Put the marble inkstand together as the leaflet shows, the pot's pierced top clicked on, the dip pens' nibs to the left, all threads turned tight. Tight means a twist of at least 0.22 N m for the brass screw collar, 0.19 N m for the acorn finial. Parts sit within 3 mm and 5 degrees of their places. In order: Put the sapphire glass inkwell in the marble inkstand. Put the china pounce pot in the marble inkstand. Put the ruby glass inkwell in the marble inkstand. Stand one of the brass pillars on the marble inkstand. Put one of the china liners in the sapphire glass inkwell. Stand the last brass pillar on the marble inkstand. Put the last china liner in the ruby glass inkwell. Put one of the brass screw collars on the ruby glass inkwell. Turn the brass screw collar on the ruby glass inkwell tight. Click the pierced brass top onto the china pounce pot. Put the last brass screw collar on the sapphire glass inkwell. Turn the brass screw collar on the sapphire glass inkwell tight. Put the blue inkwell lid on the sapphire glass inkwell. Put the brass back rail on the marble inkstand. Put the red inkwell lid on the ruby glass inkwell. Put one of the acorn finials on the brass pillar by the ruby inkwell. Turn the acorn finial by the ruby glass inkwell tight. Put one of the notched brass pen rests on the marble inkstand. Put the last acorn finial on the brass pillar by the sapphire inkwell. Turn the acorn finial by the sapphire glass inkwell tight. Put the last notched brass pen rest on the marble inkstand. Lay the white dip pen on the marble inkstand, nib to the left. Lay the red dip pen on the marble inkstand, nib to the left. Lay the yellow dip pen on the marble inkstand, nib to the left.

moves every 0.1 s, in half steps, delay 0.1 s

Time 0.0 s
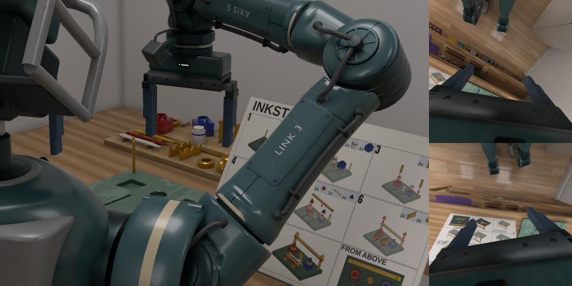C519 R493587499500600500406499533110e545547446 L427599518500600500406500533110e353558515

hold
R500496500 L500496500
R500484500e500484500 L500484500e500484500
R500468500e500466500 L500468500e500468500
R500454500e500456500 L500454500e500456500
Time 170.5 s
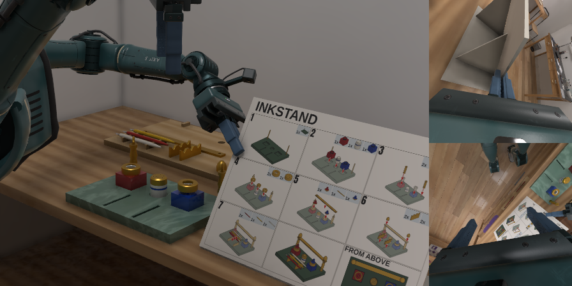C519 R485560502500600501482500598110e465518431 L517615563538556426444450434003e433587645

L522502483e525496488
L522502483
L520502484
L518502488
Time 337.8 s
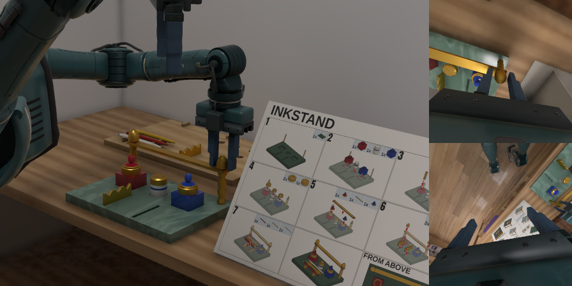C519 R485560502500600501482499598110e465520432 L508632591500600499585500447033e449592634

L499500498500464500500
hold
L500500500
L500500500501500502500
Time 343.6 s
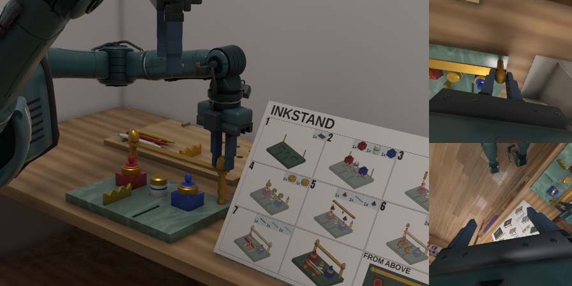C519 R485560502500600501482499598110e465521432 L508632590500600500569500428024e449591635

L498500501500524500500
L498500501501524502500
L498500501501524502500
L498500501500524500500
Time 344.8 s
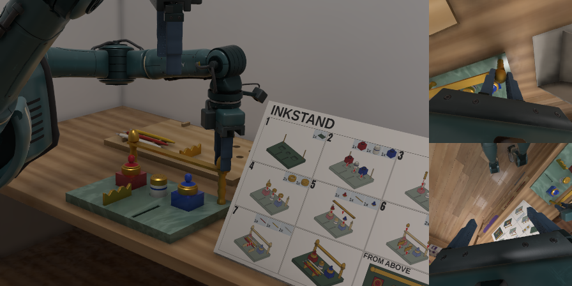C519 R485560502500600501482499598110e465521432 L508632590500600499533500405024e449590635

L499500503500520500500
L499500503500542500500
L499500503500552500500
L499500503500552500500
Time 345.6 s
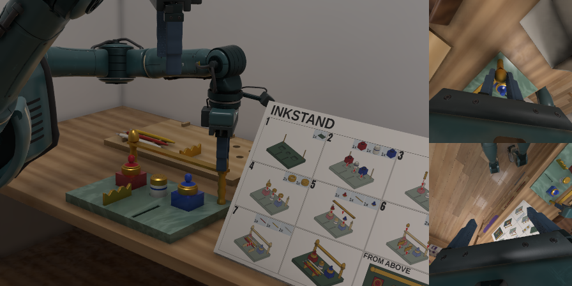C519 R485560502500600501482499598110e465521432 L508632590499600499480499402025e449590635

L501500502502520499500
L499500503502520499500
L499500503500520500500
L499500503500518500500
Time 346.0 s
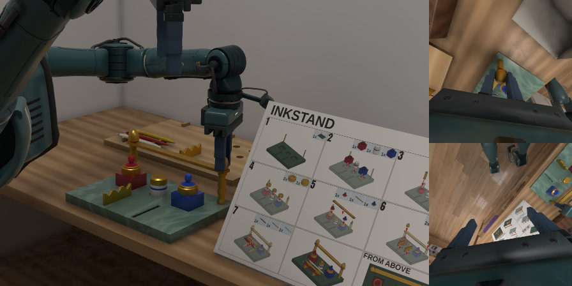C519 R485560502500600501482499598110e465521432 L508632590500600500465500406024e449589635

L501500502
hold
hold
L501500502500500500510
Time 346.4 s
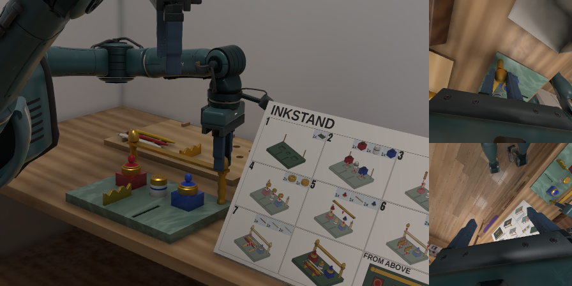C519 R485560502500600501482499598110e465521432 L508632590500600499460499408024e449589635

L501500502500500500509
hold
hold
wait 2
L500500500500456500500
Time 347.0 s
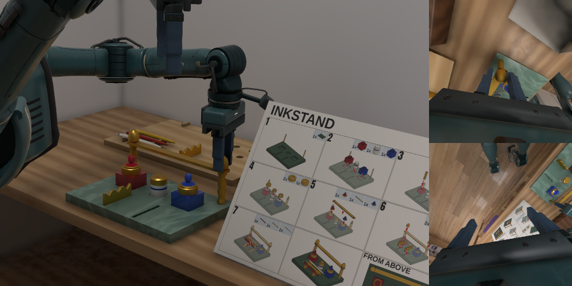C519 R485560502500600501482499598110e465521432 L508632590500600499460499408033e449589635

L500500500500410500500
L500500500500388500500
L500500500500384500500
L500500500500384500500
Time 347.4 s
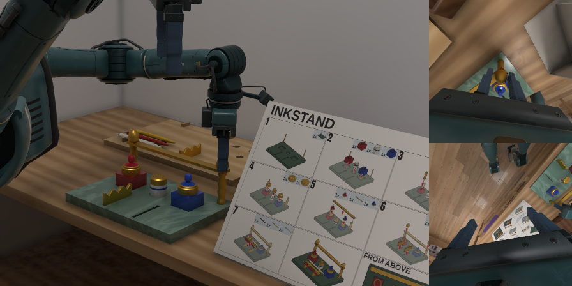C519 R485560502500600501482499598110e465521432 L508632591500600499519499402033e449591635

L500500500500384500500e502498499
L500500500500384500500
L500498500501384502500
L500500500501384502500
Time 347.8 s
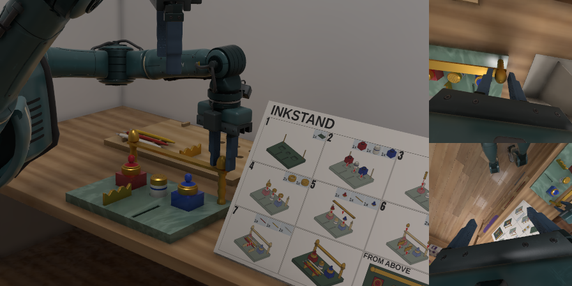C519 R485560502500600501482499598110e465520432 L508632591500600499585500448033e449591635

L500500500500392500484
L500500500500432500500
L500500500500472500500
hold
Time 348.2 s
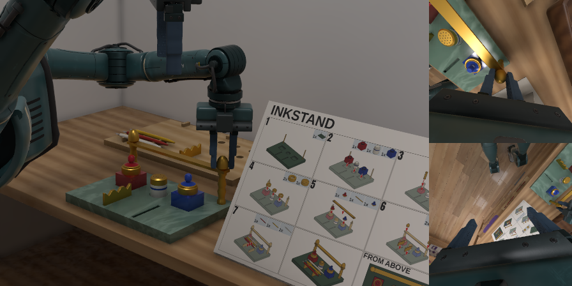C519 R485560502500600501482499598110e465520432 L508632591499600499600501506024e449592634

hold
L500500500500500500491
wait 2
L500500500500546500500
L502500499500590500500
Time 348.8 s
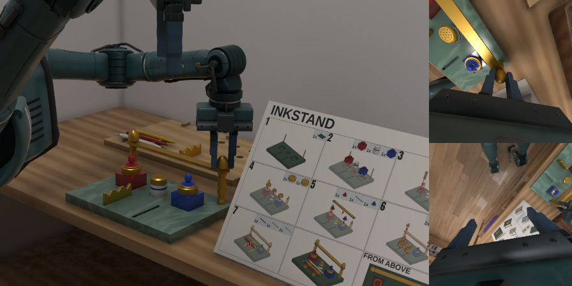C519 R485560502500600501482499598110e465520432 L508632591499600499600500498024e449592634

L500500500500598500500
L499500498500576500500
L500500500500552500500
L500500500500534500500
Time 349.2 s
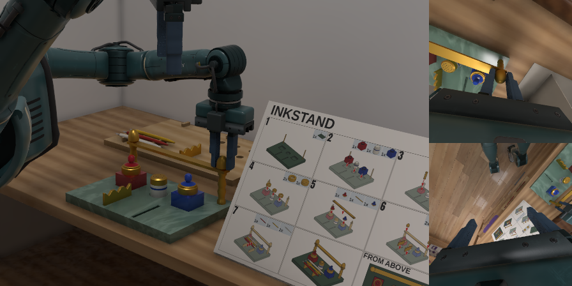C519 R485560502500600501482499598110e465520432 L508632590500600500583500445024e449591635

L500500500500524500500
L500500500500522500500
L500500500500520500500
L498500501500520500500
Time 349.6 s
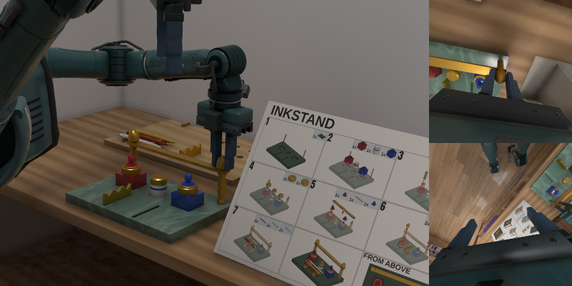C519 R485560502500600501482499598110e465520432 L508632590500600500574500433024e449591635

L498500501500514500500
hold
hold
L498500501500504500515
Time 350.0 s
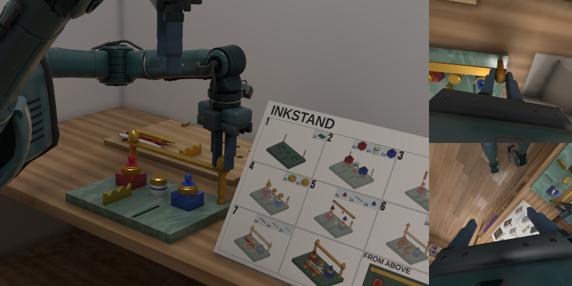C519 R485560502500600501482499598110e465520432 L508632590500600499570500429023e449591635

hold
L500500500
hold
hold
L500494500
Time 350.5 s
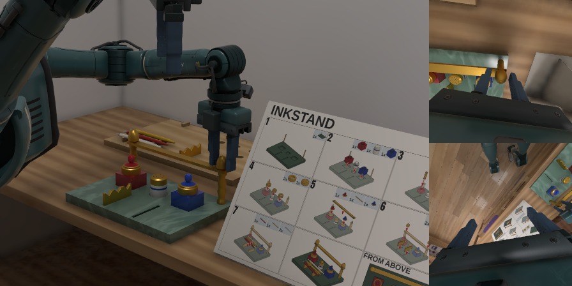C519 R485560502500600501482499598110e465520432 L508632590500600499569500428039e449591635

L500486500
L500474500
L500464500
L498458511500498500500e501472504
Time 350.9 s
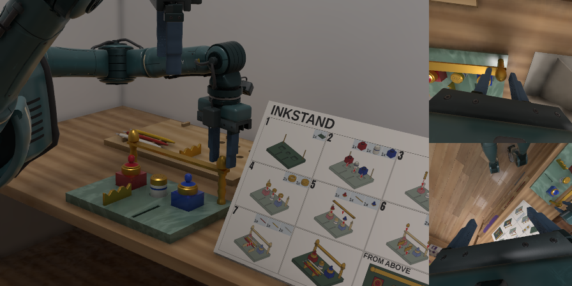C519 R485560502500600501482499598110e465520432 L508628591500600499569500428039e449589635

L494460526501498502480e489464515
L488476557500496500500e469470529
L481496583
L476516606498496501500
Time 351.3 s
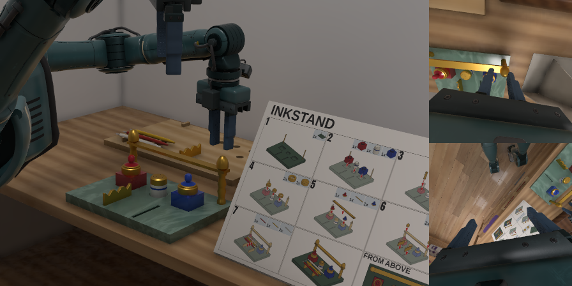C519 R485560502500600501482499598110e465520432 L506622598500600500571500429021e443584640

L472530616500496500500
L471536621500494500500
L469536625500494500500
L471534624500494500500
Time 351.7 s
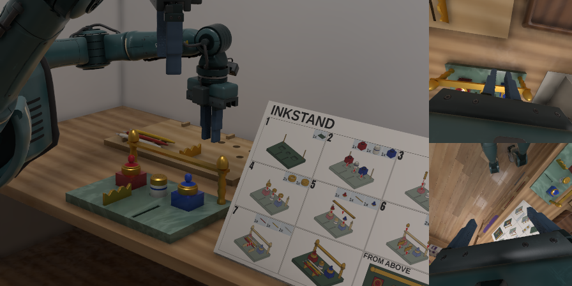C519 R485560502500600501482499598110e465520432 L500627623500600499573499432019e428584647

L471536624
L471536624501494502500
L471536621
L475536609502494499500
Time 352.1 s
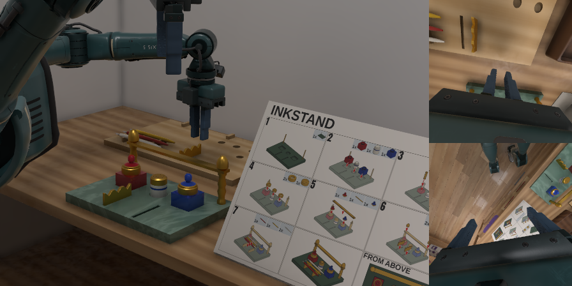C519 R485560502500600501482499598110e465520432 L494635648500600498576499435019e419585650

L478536588
L486530558
L493522532
L498512511
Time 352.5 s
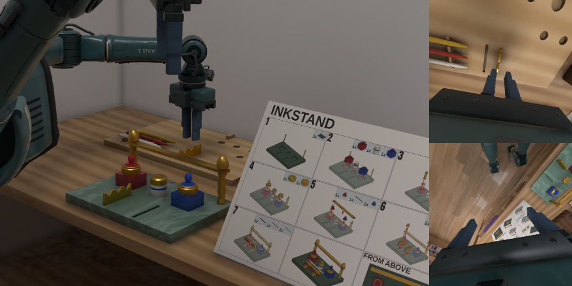C519 R485560502500600501482499598110e465520432 L490642664500600498577499436019e416586651

L499504503
hold
hold
L500500500500498500500
hold
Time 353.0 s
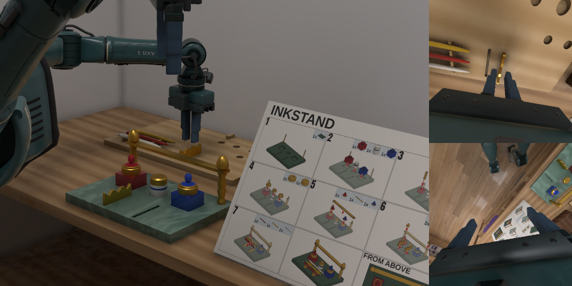C519 R485560502500600501482499598110e465520432 L490643665500600499577499436019e416586651

hold
L502510499
L502522499
L502536499500498500500
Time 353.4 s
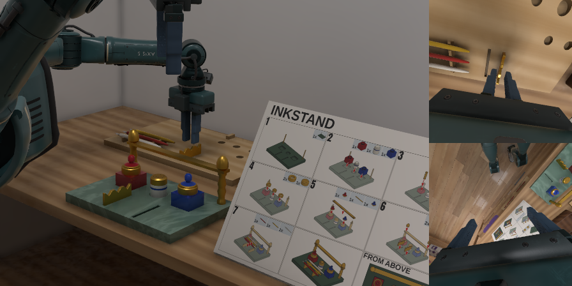C519 R485560502500600501482499598110e465520432 L490645665500600499577499437019e416586651

L501540502500496500500
L501532502
L500518500
L502506499
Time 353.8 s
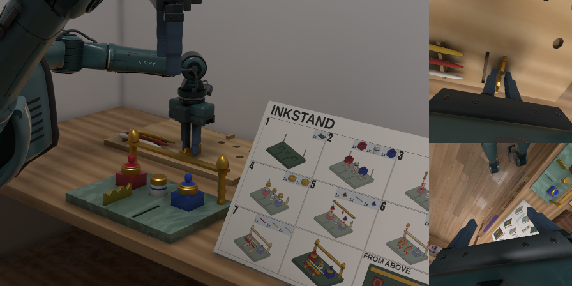C519 R485560502500600501482499598110e465520432 L491651665500600499579499438019e417588650

L500502500
L500500500500500500482
hold
L500500500
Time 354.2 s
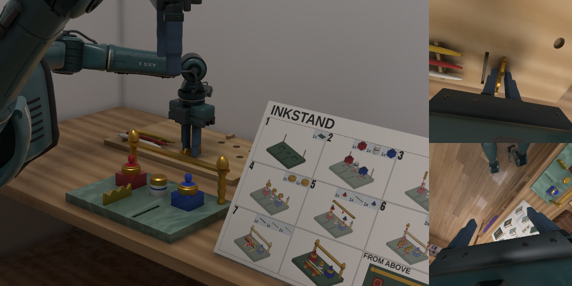C519 R485560502500600501482499598110e465520432 L490652665500600499579499438010e417588650

hold
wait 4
L500494500
L500486500
L500468500
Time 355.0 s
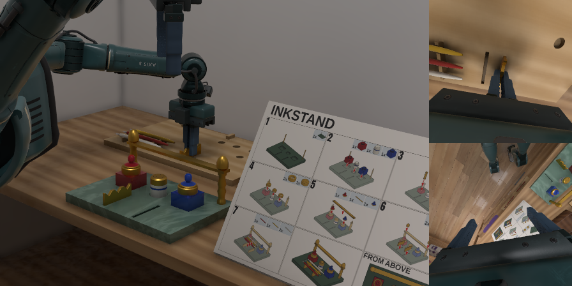C519 R485560502500600501482499598110e465520432 L490651665500600499579499438006e417588650

L500448500
L500420500
L501404497
L498396487
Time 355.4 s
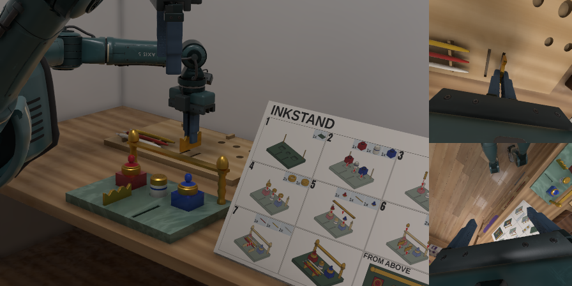C519 R485560502500600501482499598110e465520432 L490638665500600499579499438006e416584651

L492404471e498470504
L485432442
L480460414
L475484389
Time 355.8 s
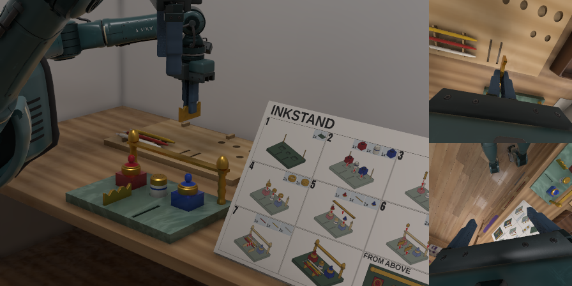C519 R485560502500600501482499598110e465520432 L488621657500600499578499438006e414580652

L472494377
L470500371
L470500370
L471502369
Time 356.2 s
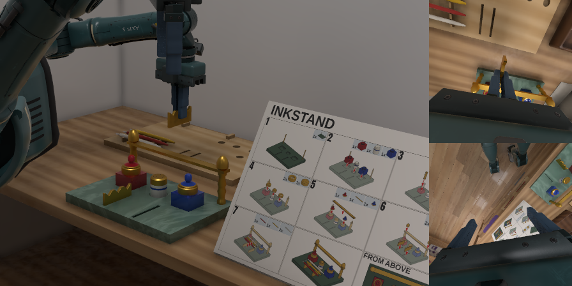C519 R485560502500600501482500598110e465520432 L483620632500600500578500438006e412580652

L470502371
L470502370e542504491
L470500371e559504484
L471502369e571508480
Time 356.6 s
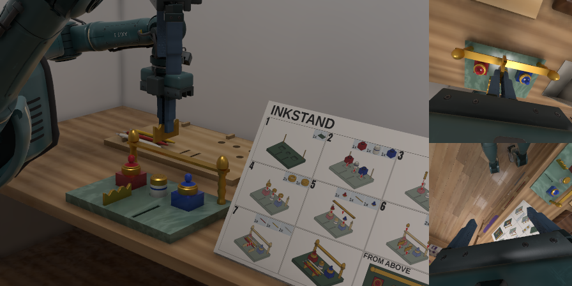C519 R485559502500600500482500598110e465520432 L477620605500600500578500438006e420581650

L473506378e581512469
L478520396e570514472
L482538420
L487564453
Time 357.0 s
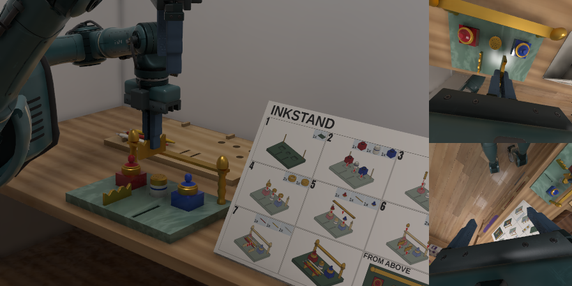C519 R485560502500600501482499598110e465520432 L472623582500600501578500438006e435584645

L495576479
L498580494
L499574498500502500500
L500556500
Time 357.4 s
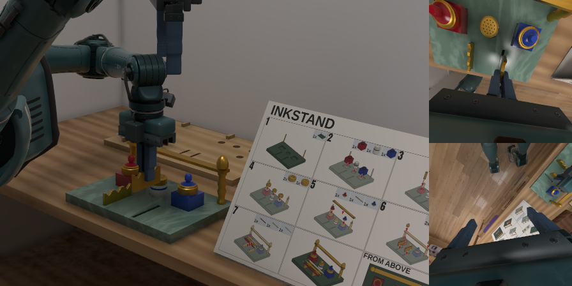C519 R485560502500600501482499598110e465520432 L471638578499600500578501438006e435591644

L500536500
L500516500
hold
hold
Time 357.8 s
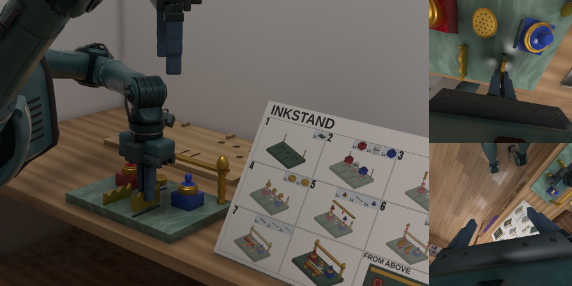C519 R485560502500600501482499598110e465520432 L471645578499600500578501437006e434594643

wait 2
L500502500
L502504499
L502508499
L500508500
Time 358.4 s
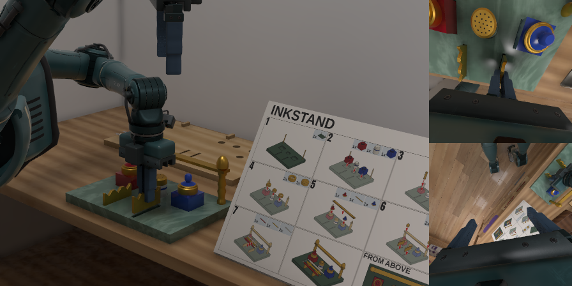C519 R485560502500600501482499598110e465520432 L471646578499600500578501437006e434594643

L501510502
L501510502500498500500
L500510500
L500510500
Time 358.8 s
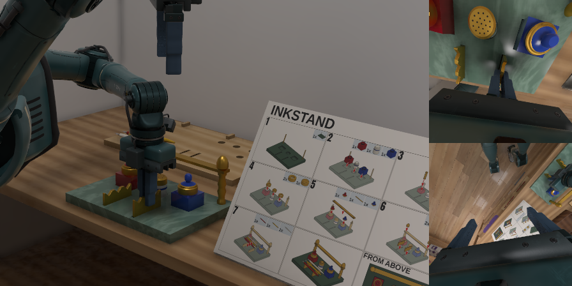C519 R485560502500600501482499598110e465520432 L471648578499600500578501438006e434595643

L500512500499500498500
L500510500
L500506500
hold
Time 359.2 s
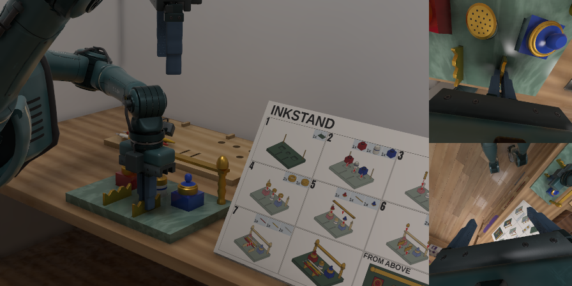C519 R485560502500600501482499598110e465520432 L471650578500600500578500438006e433595643

hold
L502502499500500500512
hold
L500502500
hold
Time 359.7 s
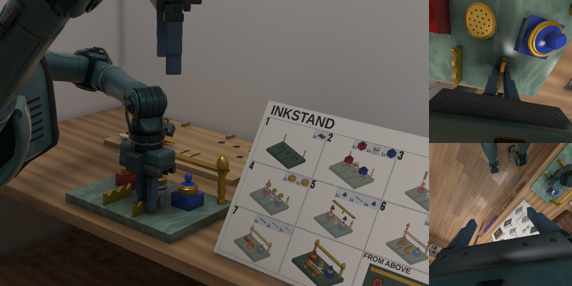C519 R485560502500600501482499598110e465520432 L471650578500600500578500438018e433596643

hold
L500494500
L500488500
L500474500
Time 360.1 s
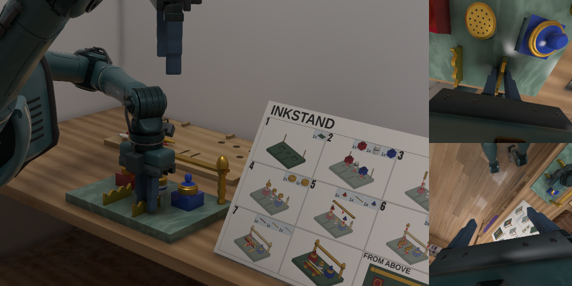C519 R485560502500600501482499598110e465520432 L471650578500600500578500438018e433595643

L500458500
L500436500
L500416500
L499402506500502500500e511452502
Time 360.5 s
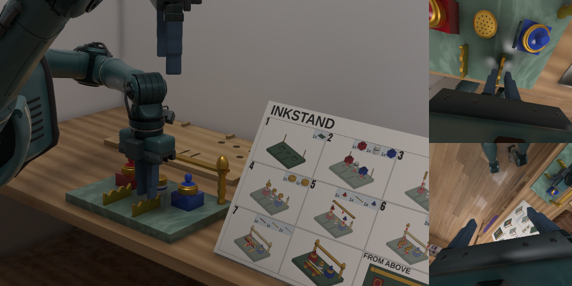C519 R485560502500600501482499598110e465520432 L471639578500600500578500438018e434591644

L498400518500508500500
L494420545501520502500
L491444572501530502500
L487474598498540501500
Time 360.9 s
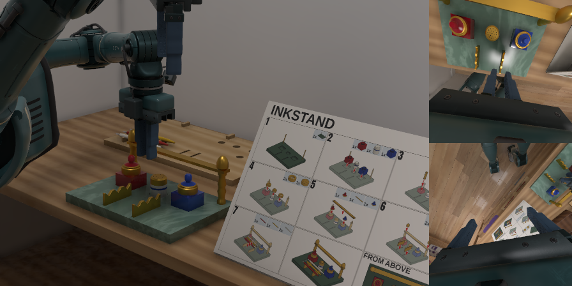C519 R485560502500600501482499598110e465521432 L470621584500600500572500430018e429582647

L485490619500550500500
L481500629500554500500
L482500631500554500500
L484500629500554500500
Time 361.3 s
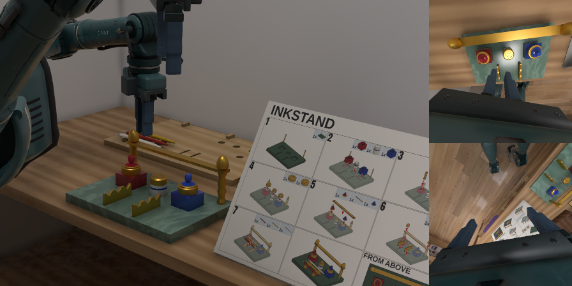C519 R485560502500600501482499598110e465521432 L466618609500600499544499410018e404579653

L483500628502556499500
L483502628502556499500
L483500628502554499500
L485500627502554499500
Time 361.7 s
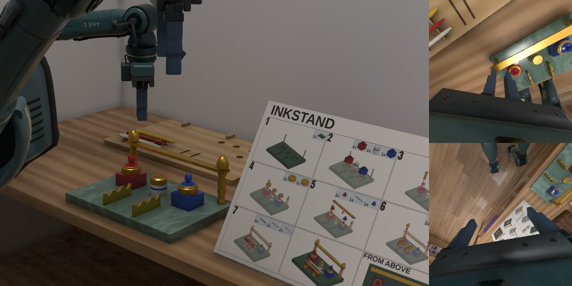C519 R485560502500600501482499598110e465521432 L462619635500600498507498400018e389575652

L483500628502556499500
L482500631503556501500
L483500628503554501500
L486504621502552499500
